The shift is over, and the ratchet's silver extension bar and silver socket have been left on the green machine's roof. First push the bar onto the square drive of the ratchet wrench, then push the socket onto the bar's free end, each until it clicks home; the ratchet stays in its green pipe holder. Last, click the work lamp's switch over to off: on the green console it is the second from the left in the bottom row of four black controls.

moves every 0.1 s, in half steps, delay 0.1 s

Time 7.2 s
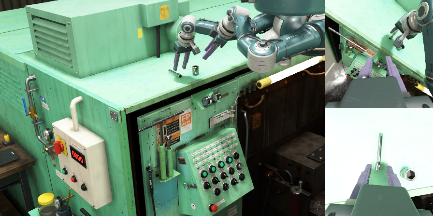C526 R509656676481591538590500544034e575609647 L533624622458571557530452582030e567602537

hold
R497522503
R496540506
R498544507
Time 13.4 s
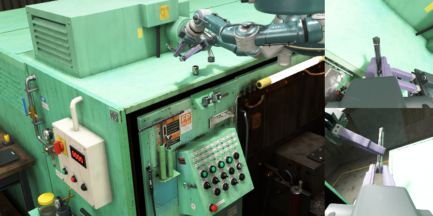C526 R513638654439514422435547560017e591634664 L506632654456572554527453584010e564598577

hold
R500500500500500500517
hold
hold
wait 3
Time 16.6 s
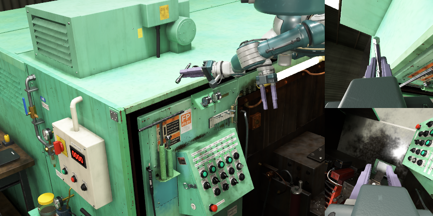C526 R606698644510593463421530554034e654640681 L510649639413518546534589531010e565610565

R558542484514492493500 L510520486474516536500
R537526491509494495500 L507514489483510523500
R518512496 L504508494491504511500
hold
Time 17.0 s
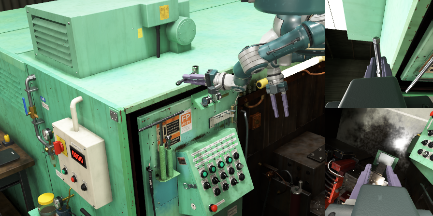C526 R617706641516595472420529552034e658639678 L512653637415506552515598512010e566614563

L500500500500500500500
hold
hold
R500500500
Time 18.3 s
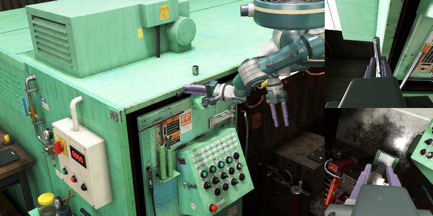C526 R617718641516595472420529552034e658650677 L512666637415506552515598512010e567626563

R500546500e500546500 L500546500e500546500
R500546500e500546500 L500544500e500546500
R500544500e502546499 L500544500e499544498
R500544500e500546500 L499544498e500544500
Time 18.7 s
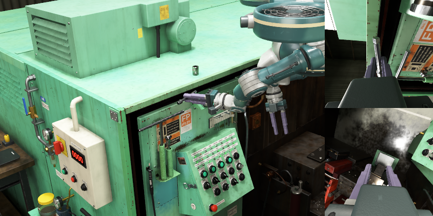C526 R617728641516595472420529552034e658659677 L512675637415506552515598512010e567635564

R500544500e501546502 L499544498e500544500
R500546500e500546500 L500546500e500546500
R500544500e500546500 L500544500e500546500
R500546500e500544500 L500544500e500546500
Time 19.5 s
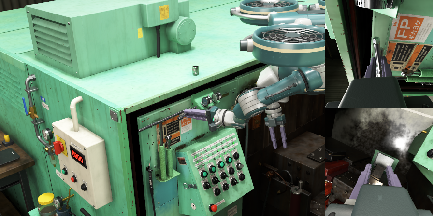C526 R617746641516595472420529552034e658679677 L512694637415506552515598512010e567655563

R500544500e500544500 L500544500e500544500
R500544500e500544500 L500544500e500544500
R500542500e500544500 L498544501e500544500
R500542500e500544500 L498542501e500544500
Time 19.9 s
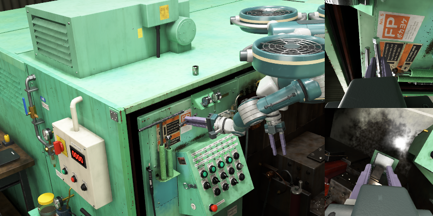C526 R617755641516595472420529552034e658688677 L512703637415506552515598512010e567664563

R500542500e500544500 L500540500e500542500
R500542500e501544502 L502540499e497542499
R500534500e503544501 L500534500e497538497
R500526500e503536501 L500526500e497530497
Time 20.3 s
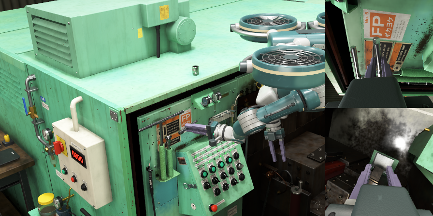C526 R617763641516595472420529552034e658697677 L512711637415506552515598512010e567672563

R498514501e502520499 L500514500
Re500506500
hold
hold
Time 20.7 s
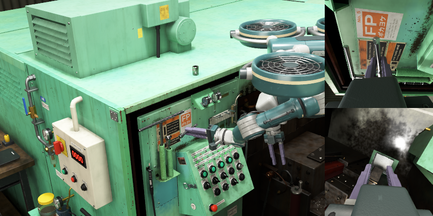C526 R617766641516595472420529552034e659699677 L512713637415506552515598512010e566674563

hold
hold
L485500512503502501500
L470500523505502502500
L463498528506502504500
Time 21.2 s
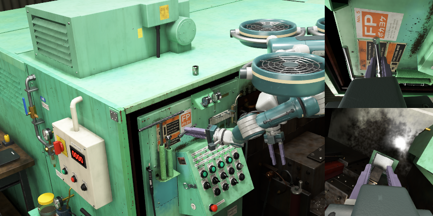C526 R617766641516595472420529552034e658699677 L510713639415505553514598514010e567675565

L468500524505502502500
L474500509
L479502495
L486502490
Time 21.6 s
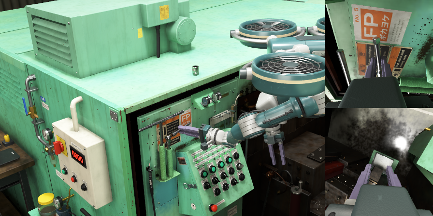C526 R617766641516595472420529552034e658699677 L504713641416503554513598516010e568676569

L491504493
L497506497
L497506499
L498504501499500503500
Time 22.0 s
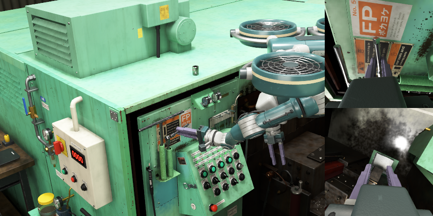C526 R617766641516595472420529552034e658699677 L503714640416503554513598516010e568676568

L497504499498500505500
L499506498494500508500
L499506498491500511500e509516501
L499508498488500513500
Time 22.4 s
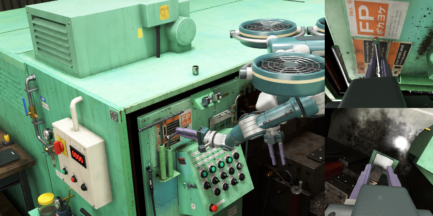C526 R617766641516595472420529552034e658699677 L503715640416500554508599512010e569678569

L497506497488500515500
L494504496
L494500496498500505500
L492498494
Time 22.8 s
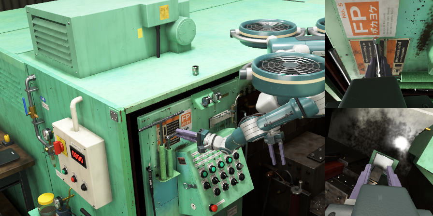C526 R617766641516595472420529552034e658699677 L502716639416497554501600507010e571680570

L491498493
L491498493
R500500500 L488500489
L485500488
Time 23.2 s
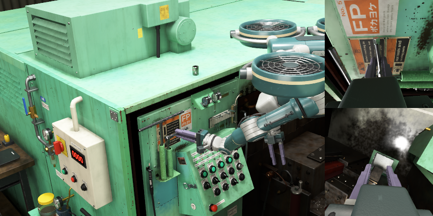C526 R617766641516595472420529552034e658699677 L501716639416497555501600507010e571680570

L485500486
hold
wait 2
L494500494
L500500500499496503500
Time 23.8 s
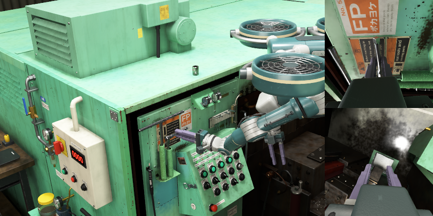C526 R617766641516595472420529552034e659699677 L501716639417497555500600507010e571680570

L506502504496496506500
L511504509494498508500
L512506511493500509500
L512506511493500509500
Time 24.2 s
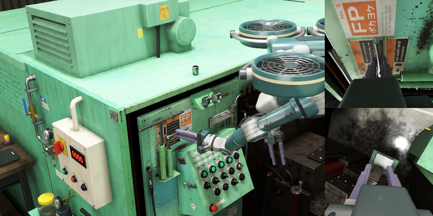C526 R617766641516595472420529552034e659699677 L502716640416495554497600505010e572681571

Le510512503
hold
L501500502
hold
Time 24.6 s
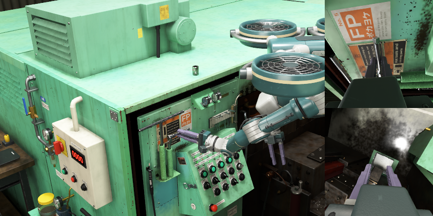C526 R617766641516595472420529552034e659699677 L504717641416494554493600501010e573683572

hold
L503500501500500500526
hold
hold
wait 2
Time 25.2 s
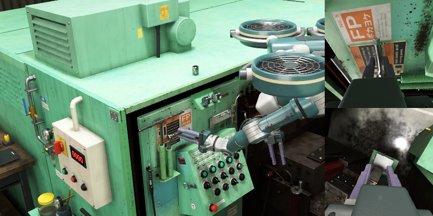C526 R617766641516595472420529552034e659699677 L504717641416493554493600501027e573683572

hold
hold
hold
L509498489501500497518
L526496470503502497500
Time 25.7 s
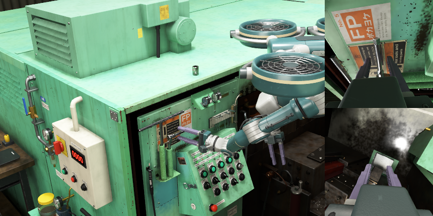C526 R617766641516595472420529552034e659699677 L504717641416494554493600501036e573683571

L534478457509502489500
L529448454517502477500
L516420461526504466500
L503400473534506457500e471420417
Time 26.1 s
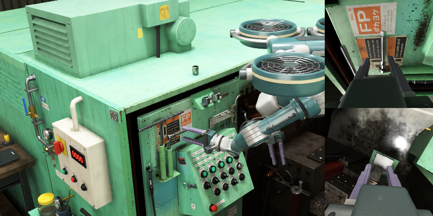C526 R617766641516595472420529552034e659699677 L510711633416499554505599509050e567676555

L496390489540506450500e477412434
L501386504542506445500
L514388516544506443500
L532394531544508444500
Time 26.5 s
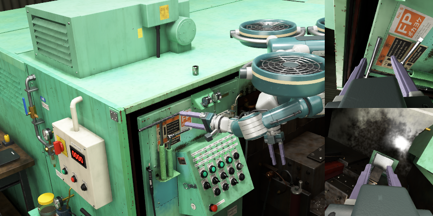C526 R617766641516595472420529552034e659699677 L510690631420512559538586533054e564660544

L547400543544508444500e494436496
L559412554540506446500e493442509
Re499498498 L561420561537506449500e492450526
L562430576536506452500e491462541
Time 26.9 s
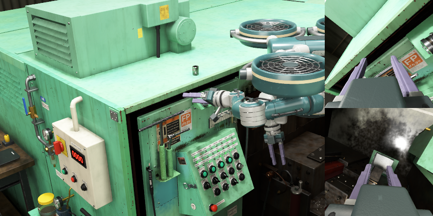C526 R617766641516595472420529552034e658699677 L519671640430522567567554551054e563648545

L557442586535506454500
L549456599532504457500
L539466605529504462500
L526480605524504471500
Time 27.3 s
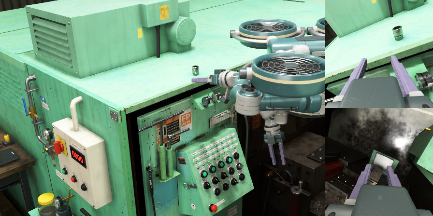C526 R617766641516595472420529552034e659699677 L530660657440526575580519557054e561646559

L512486595517504477500e506506578
L497494577512502485500e509500569
L487496553
L488498527502500499500
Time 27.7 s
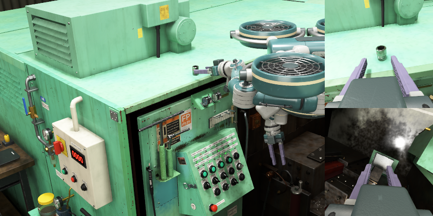C526 R617766641516595472420529552034e659699677 L532657675445526579582500557054e563646573

hold
hold
hold
hold
L489508518
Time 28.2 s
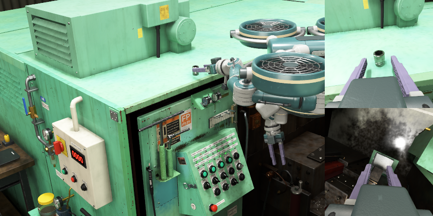C526 R617766641516595472420529552034e659699677 L531657677445526579582500557054e563646574

L478512535
L474514541
L479510531
L486508520
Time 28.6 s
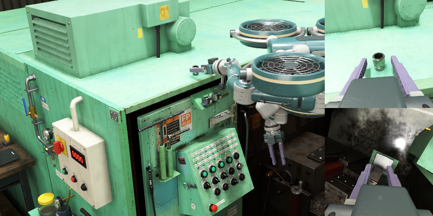C526 R617766641516595472420529552034e659699677 L527659683445526579582500557054e565647581

L491506511
L496502506
hold
hold
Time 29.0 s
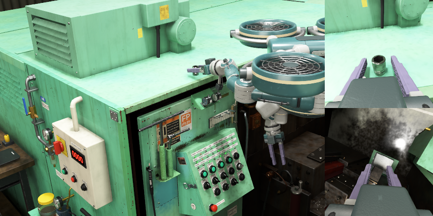C526 R617766641516595472420529552034e659699677 L526660685445526579582500557054e566648582

L500500500500500500460
L500500500500500500460
L500500500500500500460
hold
L500500500500500500460
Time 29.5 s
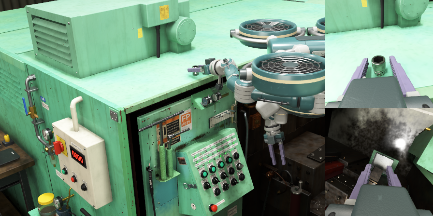C526 R617766641516595472420529552034e659699677 L526660685445526579582500557039e566648582

L500500500500500500461
hold
hold
hold
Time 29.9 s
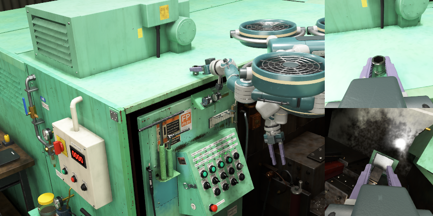C526 R617766641516595472420529552034e659699677 L526660685445526579582500557025e566648582

hold
L506486481
L511472458
L513466428499500503500
L512474405497500503500e480478405
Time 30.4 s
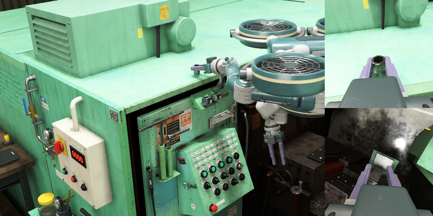C526 R617766641516595472420529552034e659699677 L527656678445526579582501557025e563646575

L508486389496500506500e485480391
L502496385494500506500e494488386
L497508387493500509500e503502387
L493518388491500510500e512508394
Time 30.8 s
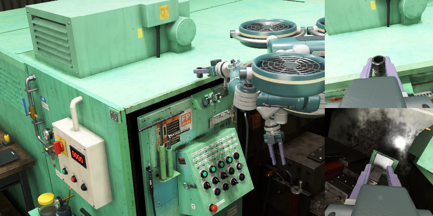C526 R617766641516595472420529552034e659699677 L528654659444526578582505557025e561643559

L487530390488500513500e521508395
L482536392486500515500
L477544396483500519500
L475550397482500521500
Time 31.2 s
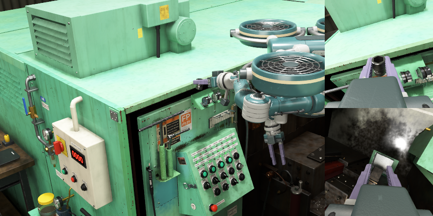C526 R617766641516595472420529552034e659699677 L525661635441527576581520556025e567646534

L473556404479500524500
L473566410477500525500
L475580428474500528500
L484592453473500531500
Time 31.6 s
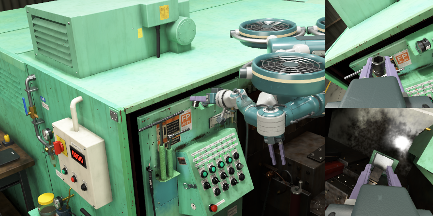C526 R617766641516595472420529552034e659699677 L520674618436528572576541551025e575652522

L495600491469500534500e501564510
L507598525468498536500e482564540
L515588556466498542500e470566567
L520578571464500544500
